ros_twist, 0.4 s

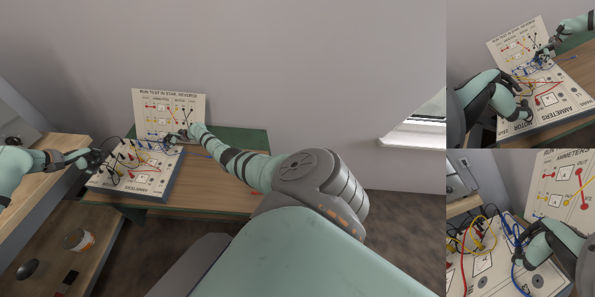R 637 -242 114, 9 85 -51, 98 -16 -10, 3, tips 12 26 90, 16 45 92, 6 38 53. L 584 3 239, -26 -27 -93, -72 69 0, 11, tips 14 -22 90, 14 -57 92, 6 -36 62. Base. Head -46 46. Camera 87 -59 698, 42 -50 -75, -72 -69 5

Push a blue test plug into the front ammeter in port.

right_twist: {linear: {x: -0.002, y: 0.002, z: -0.019}, angular: {x: 0.03, y: 0.00, z: 0.00}}
right_gripper: {position: 0.000}
right_thumb: {thumb_x: 0.000, thumb_y: 0.000, thumb_z: 0.000}
right_index: {index_x: 0.000, index_y: 0.000, index_z: 0.000}
right_middle: {middle_x: 0.000, middle_y: 0.000, middle_z: 0.000}
left_twist: {linear: {x: 0.000, y: 0.000, z: 0.000}, angular: {x: 0.00, y: 0.00, z: 0.00}}
left_gripper: {position: 0.011}
left_thumb: {thumb_x: 0.000, thumb_y: 0.000, thumb_z: 0.000}
left_index: {index_x: 0.000, index_y: 0.000, index_z: 0.000}
left_middle: {middle_x: 0.000, middle_y: 0.000, middle_z: 0.000}
cmd_vel: {linear: {x: 0.000, y: 0.000}, angular: {z: 0.000}}
head: {pan: 0.00, tilt: 0.00}
